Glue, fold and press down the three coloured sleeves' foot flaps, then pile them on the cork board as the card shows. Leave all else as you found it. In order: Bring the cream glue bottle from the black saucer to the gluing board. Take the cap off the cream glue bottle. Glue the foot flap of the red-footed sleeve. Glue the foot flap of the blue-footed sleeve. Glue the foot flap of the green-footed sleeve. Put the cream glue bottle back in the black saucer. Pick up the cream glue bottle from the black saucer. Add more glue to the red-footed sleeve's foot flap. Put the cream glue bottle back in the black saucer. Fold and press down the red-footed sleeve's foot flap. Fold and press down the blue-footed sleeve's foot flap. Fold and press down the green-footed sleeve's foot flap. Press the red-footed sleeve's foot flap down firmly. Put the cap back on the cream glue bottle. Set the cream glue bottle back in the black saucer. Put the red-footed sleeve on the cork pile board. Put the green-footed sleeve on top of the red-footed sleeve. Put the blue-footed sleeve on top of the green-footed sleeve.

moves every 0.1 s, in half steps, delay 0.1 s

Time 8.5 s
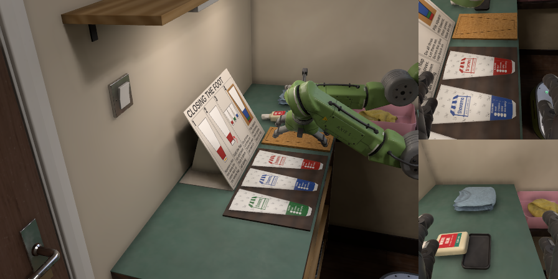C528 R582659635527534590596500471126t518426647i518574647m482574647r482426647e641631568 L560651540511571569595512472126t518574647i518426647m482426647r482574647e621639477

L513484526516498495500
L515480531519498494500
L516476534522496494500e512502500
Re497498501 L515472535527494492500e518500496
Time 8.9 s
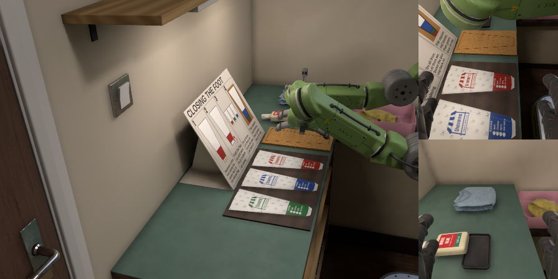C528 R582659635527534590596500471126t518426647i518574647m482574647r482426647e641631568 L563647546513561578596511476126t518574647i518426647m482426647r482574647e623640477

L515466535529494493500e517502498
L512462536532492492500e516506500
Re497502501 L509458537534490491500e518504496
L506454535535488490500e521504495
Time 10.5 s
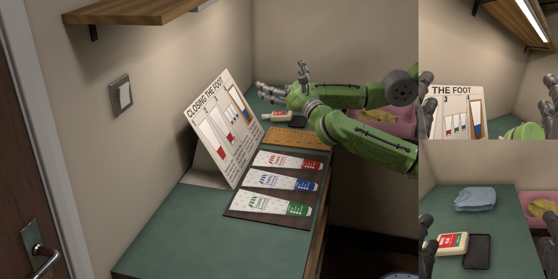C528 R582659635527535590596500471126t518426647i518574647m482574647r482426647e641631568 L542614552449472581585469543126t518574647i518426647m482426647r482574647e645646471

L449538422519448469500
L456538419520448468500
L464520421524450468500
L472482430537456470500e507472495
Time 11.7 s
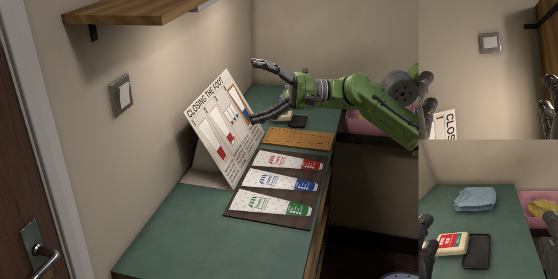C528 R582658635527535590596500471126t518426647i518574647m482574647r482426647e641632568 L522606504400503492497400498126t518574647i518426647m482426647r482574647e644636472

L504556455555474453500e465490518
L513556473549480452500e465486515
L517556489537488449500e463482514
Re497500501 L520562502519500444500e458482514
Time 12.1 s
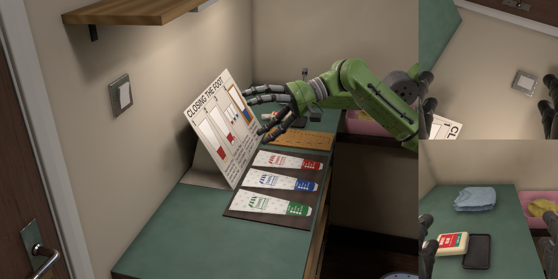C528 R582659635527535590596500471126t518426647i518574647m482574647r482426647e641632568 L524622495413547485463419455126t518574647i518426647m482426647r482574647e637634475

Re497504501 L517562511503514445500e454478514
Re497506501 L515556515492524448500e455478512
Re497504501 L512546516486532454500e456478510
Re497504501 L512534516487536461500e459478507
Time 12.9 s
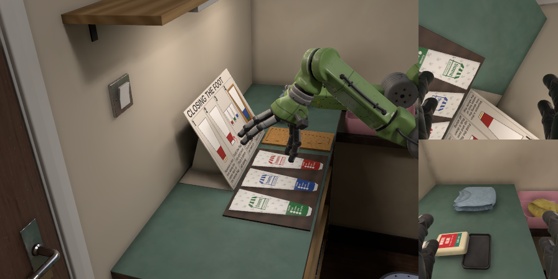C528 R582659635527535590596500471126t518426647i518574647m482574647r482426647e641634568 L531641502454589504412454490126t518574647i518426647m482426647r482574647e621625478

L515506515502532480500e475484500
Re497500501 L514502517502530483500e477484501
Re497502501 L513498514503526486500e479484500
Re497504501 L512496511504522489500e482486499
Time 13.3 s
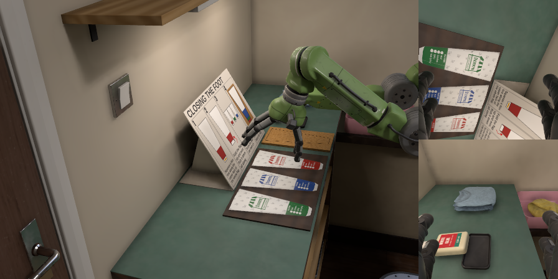C528 R582659635527535590596500471126t518426647i518574647m482574647r482426647e642635568 L534642506469594514406468511126t518574647i518426647m482426647r482574647e617622478

L510494510506520489500e482488499
R503498499 L509494509505518491500
L508496507504514493500
L509496505505510496500
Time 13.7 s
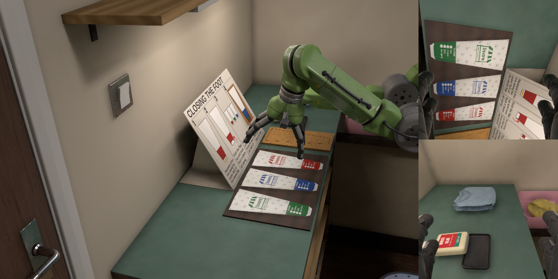C528 R582659635527535590596500471126t518426647i518574647m482574647r482426647e642635568 L536641508479595521406474524126t518574647i518426647m482426647r482574647e614619478

L507496504503508499500
L504496502501504498500
hold
L503498499500500500500
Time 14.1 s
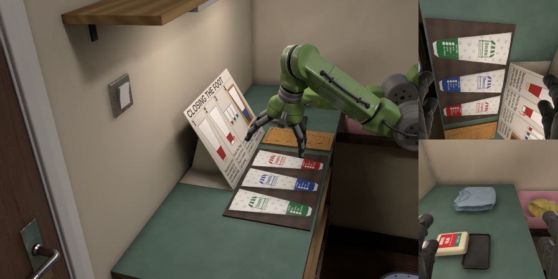C528 R582658635527534590596500471126t518426647i518574647m482574647r482426647e642635568 L537641509482595524407475528126t518574647i518426647m482426647r482574647e614618478

L503500499
hold
hold
hold
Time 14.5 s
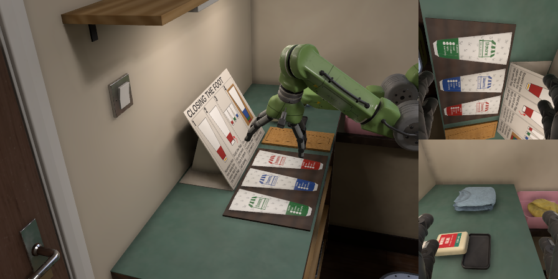C528 R582658635527534590596500471126t518426647i518574647m482574647r482426647e642635568 L537641509482595524407475528126t518574647i518426647m482426647r482574647e614619478

L504498500
L504496500
hold
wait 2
R466496513500502500500t500506500i500495500m500494500r500505500 L499492502499502502500t500494500i500506500m500506500r500494500
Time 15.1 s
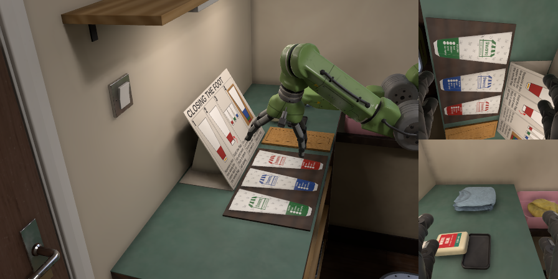C528 R582658635527534590596500471126t518426647i518574647m482574647r482426647e642635568 L537641509482595524407475528126t518574647i518426647m482426647r482574647e614618478

R435494524t500511500i500489500m500489500r500511500 L498484504500502504500t500489500i500511500m500511500r500489500
R451496519500502500500t500511500i500489500m500488500r500511500 L496488503t500489500i500511500m500511500r500489500
Rt500509500i500489500m500489500r500511500 Lt500491500i500511500m500511500r500489500
R503498499t500507500i500489500m500489500r500511500 Lt500494500i500511500m500511500r500489500
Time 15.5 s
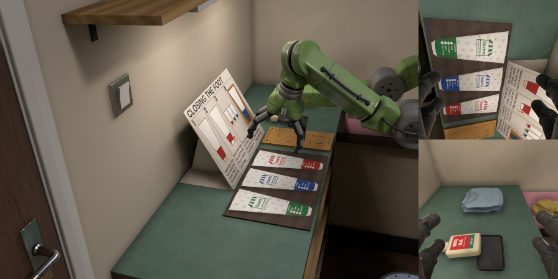C528 R572658638529534589595500469109t518437647i518562647m482562647r482437647e630629570 L536639510480595524408474529109t518562647i518438647m482438647r482562647e613618478

R505496498t500505500i500489500m500489500r500511500 Lt500495500i500511500m500511500r500489500
Rt500505500i500489500m500489500r500511500 Lt500495500i500511500m500511500r500489500
Rt500506500i500489500m500489500r500511500 Lt500493500i500511500m500511500r500489500
Rt500508500i500489500m500489500r500511500 Lt500492500i500511500m500511500r500489500
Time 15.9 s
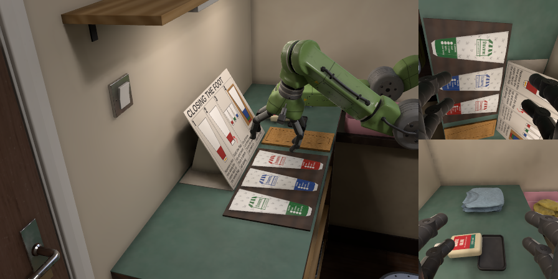C528 R573658638529534590595500470085t518446647i518548647m482547647r482452647e631629570 L536639509480595524408474529085t518554647i518453647m482453647r482547647e614618478

R500502500t500508500i500489500m500489500r500511500 Lt500492500i500511500m500511500r500489500
Rt500509500i500489500m500489500r500511500 Lt500491500i500512500m500512500r500488500
R503498499t500509500i500495500m500495500r500505500 Lt500491500i500510500m500510500r500489500
Rt500509500i500495500m500496500r500505500 Lt500491500i500505500m500505500r500495500
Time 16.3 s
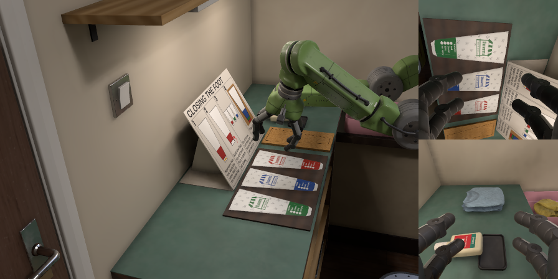C528 R572658638529534590595500470064t518456647i518536647m482536647r482464647e631629570 L536639509480595524408474529064t518544647i518464647m482464647r482536647e614618478

Rt500510500 Lt500490500i500504500m500504500r500496500
Rt500503499i500491498m500491498r500509498 Lt500499499i500503499m500503499r500497499
Rt500512498i500479495m500479495r500521495 Lt500492498i500515496m500515496r500485496
Rt500503499i500497499m500497499r500503499 Lt500497500i500501500m500501500r500499500
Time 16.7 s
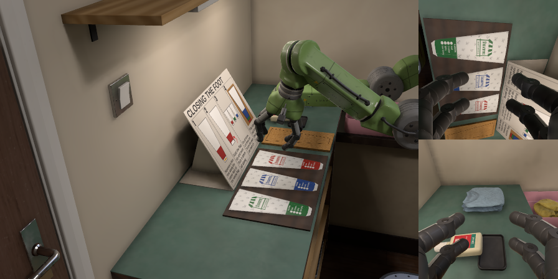C528 R572658638529534590595500470049t518465647i518530646m482530646r482470646e631629570 L536639509480595524408474529050t518536647i518470646m482470646r482530646e613618478

R503502499t500501500i500507501m500507501r500493501 L503502499t500496501i500497501r500503501
R503514499e497514501 L503514499t500498501e499514502
R503530499e497532501 L503530499e497532501
R502542501e497542501 L502542501e497544501
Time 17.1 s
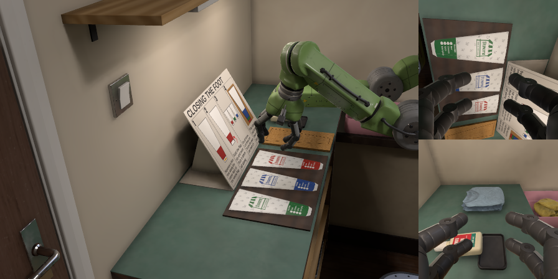C528 R572662638529534590595500470048t518468646i518532646m482532646r482468646e631632570 L536643509480595524408474529045t518531647i518470647m482471647r482530647e614621478

R502550501e497542501 L502550501m500499500e499548502
R502550501e497542501 L503552499e500548500
R503544499e497542501 L503544499e499546502
R503540499e497542501 L503538499e497542501
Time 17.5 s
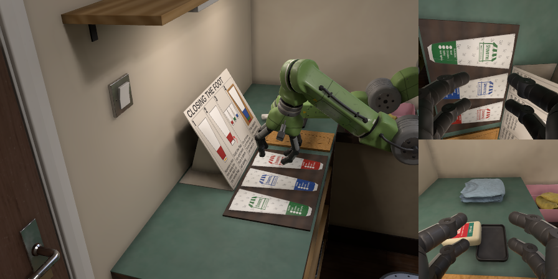C528 R572673638529534590595500469049t518468646i518533646m482533646r482467646e630642570 L536654509480595524408474529044t518530647i518470647m482470647r482530647e614632478

R503540499e497542501 L504540500e497542501
R503536499e497542501 L502536501e496540503
R501522498e500534500 L502522501e494530503
R500508500
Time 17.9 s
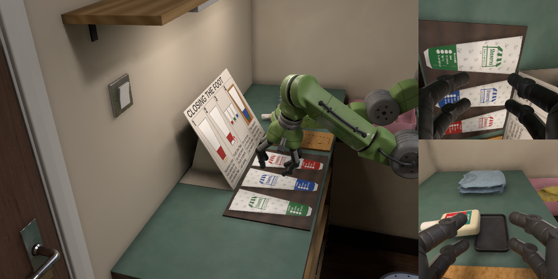C528 R572681638528534590595500470049t518468646i518533646m482533646r482467646e631651570 L536661510480595524408474529044t518530647i518470647m482470647r482530647e614640478

L503500499
R504498500
hold
hold
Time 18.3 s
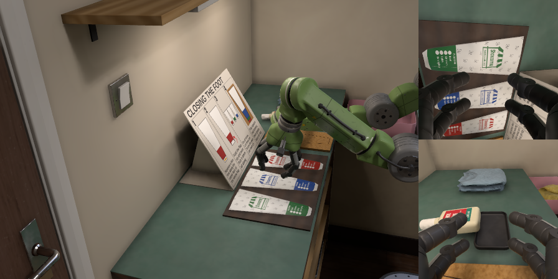C528 R572681638529534590595500470049t518468646i518533646m482533646r482467646e631651570 L536661509480595524408474529044t518530647i518470647m482470647r482530647e614641478

R498488483t500495500i500505500m500504500r500495500
R494474465t500490500i500510500m500510500r500490500
R489464449496496498500t500485500i500515500m500515500r500485500
R487464440491490495500t500487500i500514500m500514500r500487500
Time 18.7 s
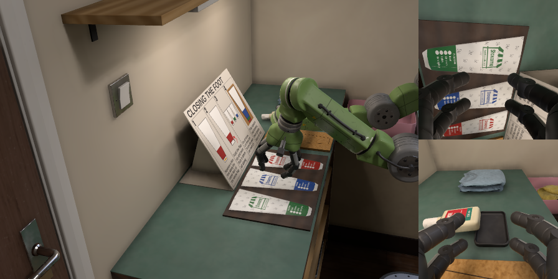C528 R571677633528535590595500470062t518461646i518539646m482539646r482461646e631650567 L536661510480595524408474529044t518530647i518470647m482470647r482530647e613641478

R491476454479476488500i500509500r500491500
R494488474467464482500m500504500
R493494483459456480500
R493498485459456480500
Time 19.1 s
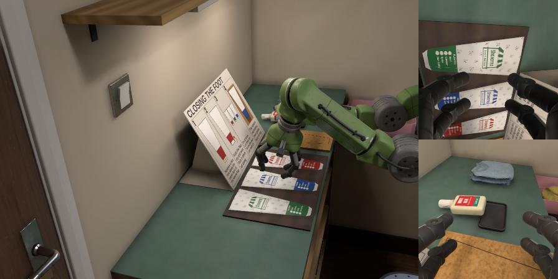C528 R568673624510553584599484498083t518450646i518550646m482550646r482450646e637652565 L536661509480595524408474529044t518530647i518470647m482470647r482530647e613641478

R491500484459456480500
R488500484459454480500
R488500484459454480500
R488500484457456479500
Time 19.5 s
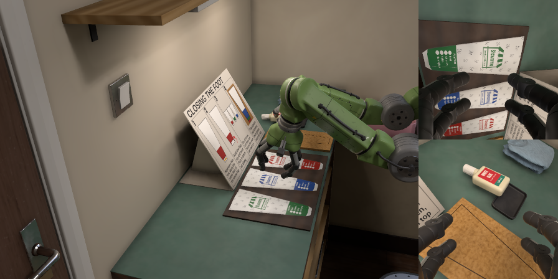C528 R565674620496574568591475533084t518450646i518550646m482550646r482450646e641650568 L536661509480595524408474529044t518530647i518470647m482470647r482530647e613641478

R488502484457456479500
R487502486459454480500
R487502486459454480500
R485502485457456479500
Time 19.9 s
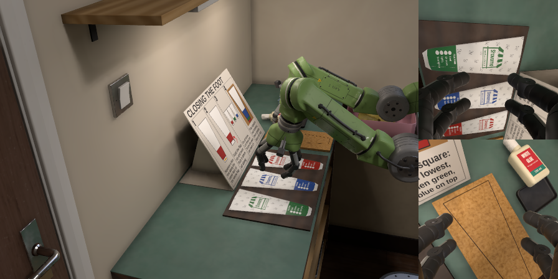C528 R561676615492593535565479573084t518450646i518550646m482550646r482450646e637643574 L536661510480595524408474529044t518530647i518470647m482470647r482530647e613641478

R485502485457456479500
R487502486460456481500
R491502488467464484500
R493500492476476489500
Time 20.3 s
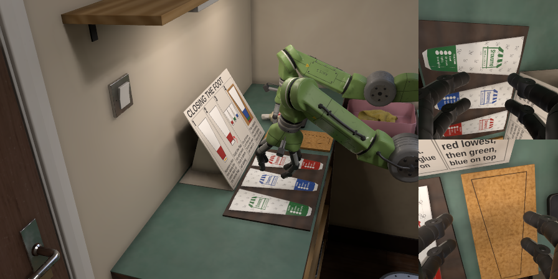C528 R558677612500600507539494592084t518450646i518550646m482550646r482450646e628632582 L536661510480595524408474529044t518530647i518470647m482470647r482530647e614641478

R498498495487488495500
hold
hold
R503500499500500500500
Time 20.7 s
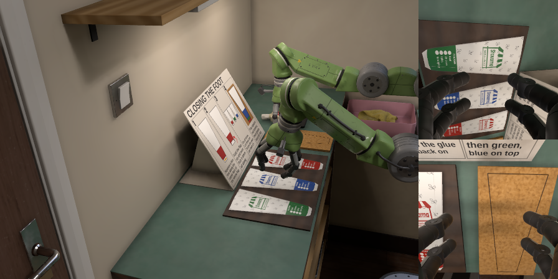C528 R558677610503600499532500595084t518450646i518550646m482550646r482450646e627629584 L536661510480595524408474529044t518530647i518470647m482470647r482530647e614641478

hold
B500499500
B502493500
B505481500
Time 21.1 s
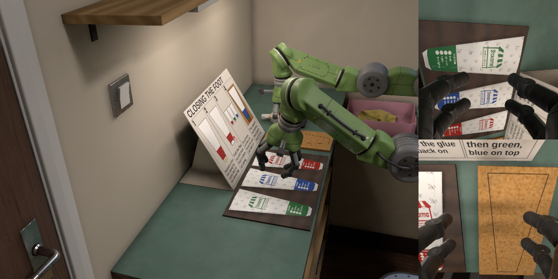C528 R558677611503600499532500595084t518450646i518550646m482550646r482450646e627629585 L536662510480595524408474529044t518530647i518470647m482470647r482530647e614641479

B510468500
B513457500
B516449500
R502500505 B517443500
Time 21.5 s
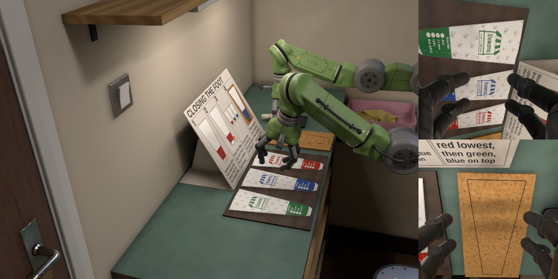C528 R559677627503600499532500595084t518450646i518550646m482550646r482450646e627629604 L537662526480595524408474529044t518530647i518470647m482470647r482530647e614641498

B518442500
B517446500
B514452500
B511460499
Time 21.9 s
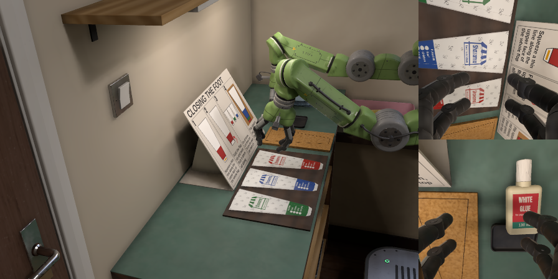C528 R560677653503600498532501595084t518450646i518550646m482550646r482450646e629629628 L538661552480595523408474529044t518530647i518470647m482470647r482530647e616641523

B509472500
B505485500
hold
hold
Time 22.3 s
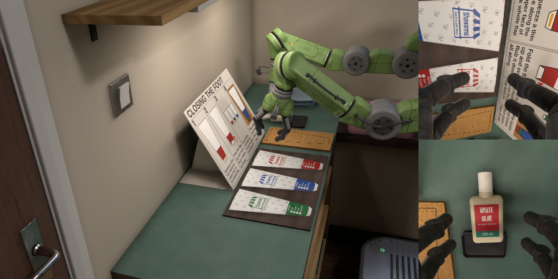C528 R560677665503600498532501595084t518450646i518550646m482550646r482450646e629629637 L539661564480595523408474529044t518530647i518470647m482470647r482530647e616641531

hold
hold
hold
hold
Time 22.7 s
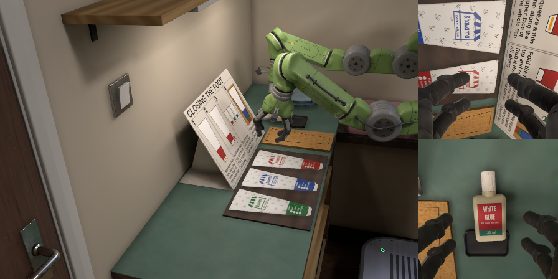C528 R560676663503600499532500595084t518450646i518550646m482550646r482450646e629629637 L539661562480595524408474529044t518530647i518470647m482470647r482530647e616641531

hold
hold
hold
R499526497498498492500
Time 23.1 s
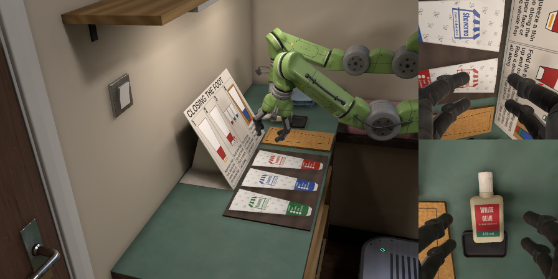C528 R560677664503600499532500595084t518450646i518550646m482550646r482450646e629629637 L539661563480595524408474529044t518530647i518470647m482470647r482530647e616641531

R498554499494498481500
R496558500494498481500
R498552499497498485500
R504544497497500489500
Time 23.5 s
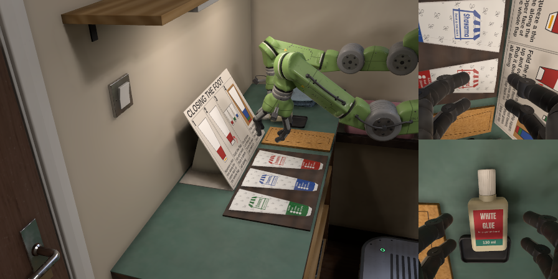C528 R560687663516599495530500595084t518450646i518550646m482550646r482450646e622627639 L539662563480595524408474529044t518530647i518470647m482470647r482530647e616641531

R508534498498500495500t500505500i500497500m500497500r500503500
R508518498t500507500i500495500m500494500r500506500
Ri500494500
Rt500502500i500495500m500494500r500506500
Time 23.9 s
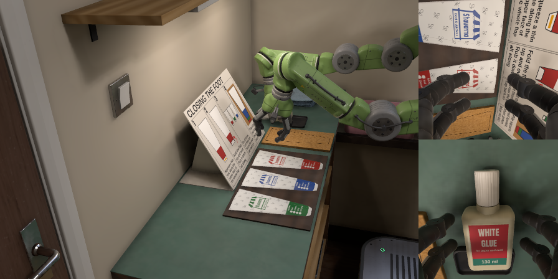C528 R561694663520598494530499595075t518455646i518547646m482546646r482453646e621628639 L539661563480595524408474529044t518530647i518470647m482470647r482530647e616641531

Ri500495500m500495500r500505500
Rt500502500i500495500m500495500r500505500
Rt500505500i500495500m500495500r500505500
Ri500495500m500495500r500505500
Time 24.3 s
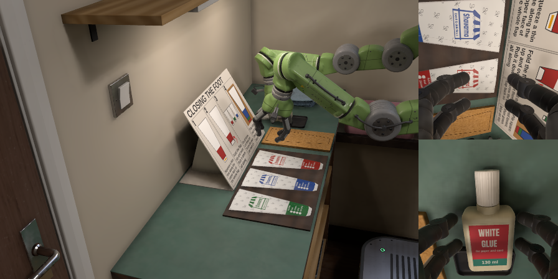C528 R561694663520598494530499595067t518457646i518541646m482540646r482459646e621628639 L539661563480595524408474529044t518530647i518470647m482470647r482530647e616641531

Rt500505500i500495500m500495500r500505500
Rt500505500i500495500m500495500r500505500
Rt500505500i500495500m500500501r500505500
Rt500505500i500495500m500501500r500500501
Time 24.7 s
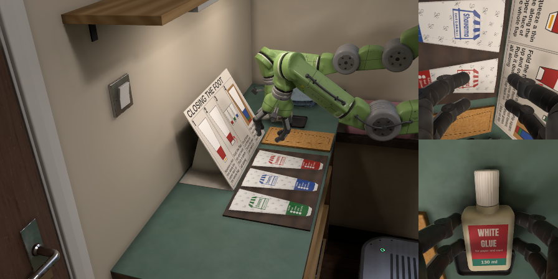C528 R561694663520598494530499595056t518464646i518536646m482536646r482464646e621629639 L539661563480595524408474529044t518530647i518470647m482470647r482530647e616641531

Rt500503500i500495500m500494500r500505500
Rt500510498i500484497m500483497r500516497
Rt500517496i500474493m500473493r500526493
Rt500519495i500472492m500472492r500528491
R503496499r500528492
R506486497502502508500m500474493
R509474496505504516500
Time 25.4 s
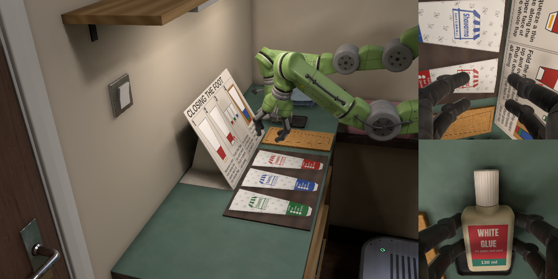C528 R561693663517598495531500595052t518466646i518534646m482534646r482466646e623630639 L539662563480595524408474529044t518530647i518470647m482470647r482530647e616641531

R517460493507506524500
R521450491510508531500
R525454491514506537500
R526464489516506541500
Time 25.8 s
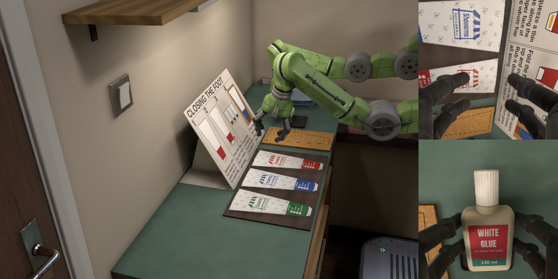C528 R564684662493600503535500594052t518466646i518534646m482534646r482466646e638640633 L539661563480595524408474529044t518530647i518470647m482470647r482530647e616641531

R526476489517504544500
R527484488518504546500
R529492489520504547500
R527496488520504547500
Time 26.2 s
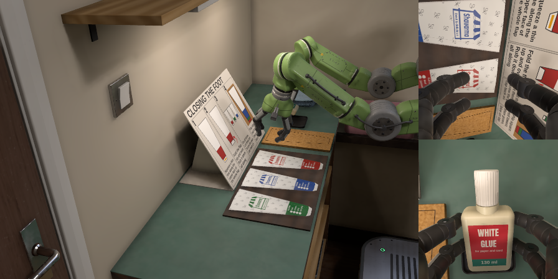C528 R568680660464592515538500592052t518466646i518534646m482534646r482466646e660656624 L539661563480595524408474529044t518530647i518470647m482470647r482530647e616641531

R527498488520504547500
R527500488521504548500
R527502488521502548500
R525502488521502548500
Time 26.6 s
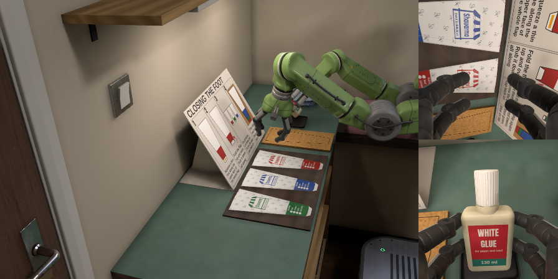C528 R573679658435570530541500591052t518466646i518534646m482534646r482466646e685666615 L539661563480595524408474529044t518530647i518470647m482470647r482530647e616641531

R524502490523502549500
R524504490523502549500
R525504491523502549500
R524504490522500546500
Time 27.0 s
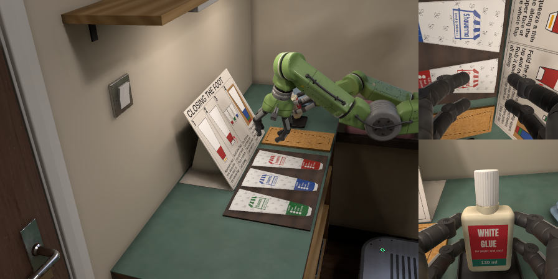C528 R579679656414531541543500590052t518466646i518534646m482534646r482466646e706668609 L539661563480595524408474529044t518530647i518470647m482470647r482530647e616641531

R518506492517498539500
R511506492514498528500
R506504494507498515500
hold
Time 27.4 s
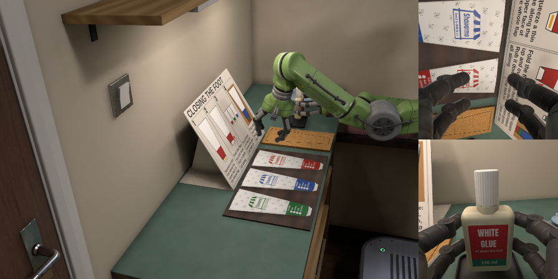C528 R581679654410509542542500591052t518466646i518534646m482534646r482466646e712669608 L539661563480595524408474529044t518530647i518470647m482470647r482530647e616641531

hold
hold
R503512499
R501526498
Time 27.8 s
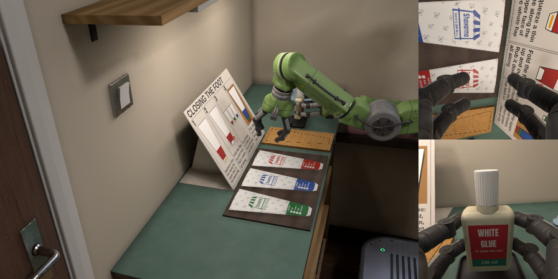C528 R581679654409508542542500591052t518466646i518534646m482534646r482466646e712670608 L539661563480595524408474529044t518530647i518470647m482470647r482530647e616641531

R500524500
R500518500
R503514499
R503510499t500513497i500479495m500480495r500521495
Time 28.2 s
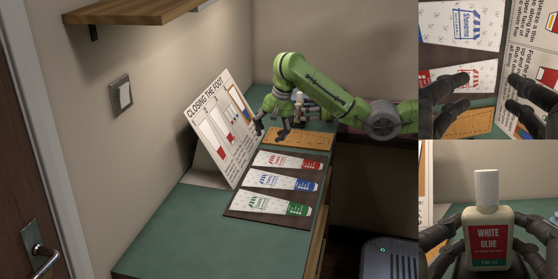C528 R581685654409508542542500591052t518466646i518534646m482534646r482466646e712671608 L539661563480595524408474529044t518530647i518470647m482470647r482530647e616641531

R503506499t500505499i500493499m500493499r500507499
Rt500499500i500501500m500501500r500499500
Rt500499500i500501500m500501500r500499500
Rt500498500i500501500m500501500r500498500
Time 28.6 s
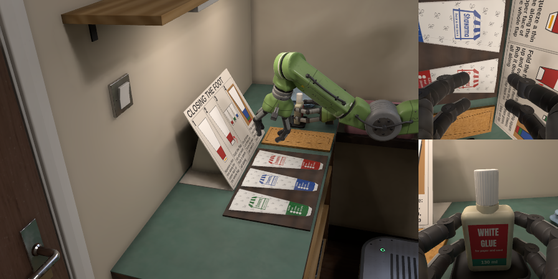C528 R581686654409508542542500591056t518464646i518536646m482536647r482464646e712671608 L539661562480595524408474529044t518530647i518470647m482470647r482530647e616641531

Rt500498500i500502500m500502500r500498500
Rt500495500i500505500m500505500r500494500
Rt500490500i500511500m500511500r500489500
Rt500491500
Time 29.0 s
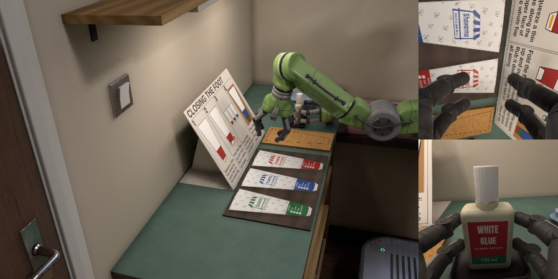C528 R581686654410508542542500591066t518459646i518541647m482541647r482459647e712671608 L539661563480595524408474529044t518530647i518470647m482470647r482530647e616641531

hold
hold
hold
R504498497
